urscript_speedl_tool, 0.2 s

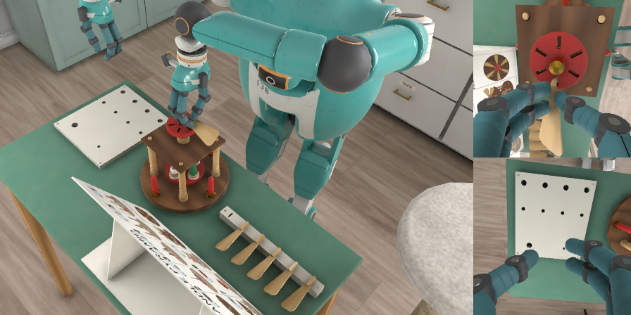R -302 733 997, 0 100 -1, 82 0 -57, 28, tips 0 -23 145, 12 22 146, -12 22 146. L -71 743 772, -4 99 -10, 70 11 71, 1, tips 0 10 145, 12 -8 146, -12 -8 147. Base. Camera 976, 3 75 66, 100 -4 0

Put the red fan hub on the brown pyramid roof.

speedl(in_tool([0.000, 0.000, 0.000, 0.00, 0.00, 0.00]), a=5) # right
rq_move(198) # right
set_thumb([0.000, 0.000, 0.000]) # right
set_index([0.000, 0.000, 0.000]) # right
set_middle([0.000, 0.000, 0.000]) # right
speedl(in_tool([-0.002, 0.003, 0.019, 0.01, 0.02, 0.00]), a=5) # left
rq_move(255) # left
set_thumb([0.000, 0.000, 0.000]) # left
set_index([0.000, 0.000, 0.000]) # left
set_middle([0.000, 0.000, 0.000]) # left
set_base([0.000, 0.000, 0.00])
